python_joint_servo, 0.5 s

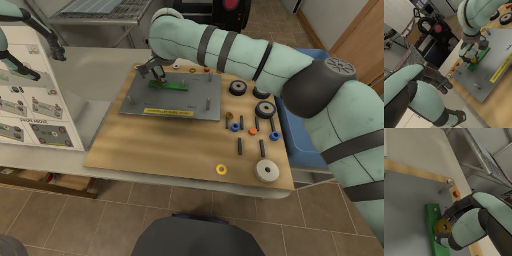R joints 108 13 -69 62 87 -74 56, 603 178 58, -1 0 -100, 76 65 -1, 20, tips 12 23 104, 18 55 105, 3 55 105. L joints 106 115 -51 131 134 -92 67, 419 299 243, 0 0 -100, -98 17 0, 42, tips 12 -12 104, 17 -66 105, 3 -67 105. Torso joints 126. Base. Head 7 42. Camera 225 13 392, 51 9 -85, 12 -99 -4
right.servo_j([1.883, 0.232, -1.200, 1.088, 1.526, -1.286, 0.975])
right.gripper.move(0.020)
right.move_thumb(0.012, 0.023, 0.104)
right.move_index(0.018, 0.055, 0.105)
right.move_middle(0.003, 0.055, 0.105)
left.servo_j([1.851, 2.001, -0.889, 2.280, 2.338, -1.613, 1.162])
left.gripper.move(0.042)
left.move_thumb(0.012, -0.012, 0.104)
left.move_index(0.017, -0.066, 0.105)
left.move_middle(0.003, -0.067, 0.105)
torso.move(0.126)
base.move(0.000, 0.000, 0.000)
head.move(0.127, 0.730)

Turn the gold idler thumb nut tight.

right.servo_j([2.014, 0.071, -1.337, 0.941, 1.535, -1.664, 1.871])
right.gripper.move(0.005)
right.move_thumb(0.014, 0.036, 0.100)
right.move_index(0.017, 0.042, 0.101)
right.move_middle(0.003, 0.048, 0.102)
left.servo_j([1.850, 1.997, -0.888, 2.282, 2.336, -1.614, 1.167])
